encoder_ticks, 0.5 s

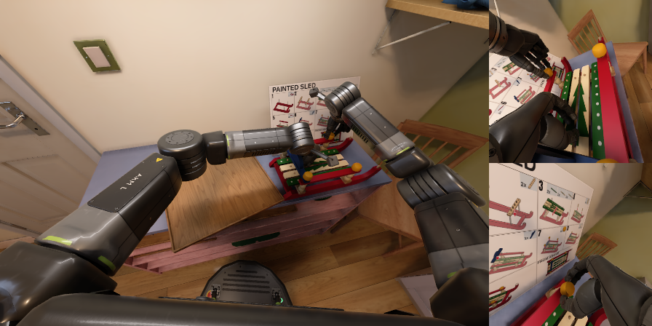R joints 68 34 -55 76 29 -96 75, 618 -322 136, -1 0 -100, 65 -76 -1, 26, tips 16 25 124, 23 66 126, 6 67 126, -10 41 58, -22 40 52. L joints 79 -8 -90 67 54 -56 40, 497 -211 80, 0 0 -100, -73 68 0, 15, tips 15 -32 125, 24 -63 126, 6 -62 126, -10 -40 66, -21 -39 60. Torso joints 295. Base. Head 3 49. Camera 87 4 581, 63 3 -78, 5 -100 0
2821,2439,1417,2909,2374,953,2902,26,16,25,124,23,66,126,6,67,126,-10,41,58,-22,40,52,2942,1957,1021,2805,2666,1415,2498,15,15,-32,125,24,-63,126,6,-62,126,-10,-40,66,-21,-39,60,295,0,0,2048,2082,2601

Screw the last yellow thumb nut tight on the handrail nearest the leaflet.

2797,2580,1437,2919,2751,1306,2180,33,15,22,124,24,71,125,6,71,125,-10,40,63,-21,40,57,2925,1960,1008,2801,2649,1428,2507,25,18,-23,126,23,-62,126,6,-63,127,-10,-40,65,-21,-39,59,296,0,0,2048,2082,2601
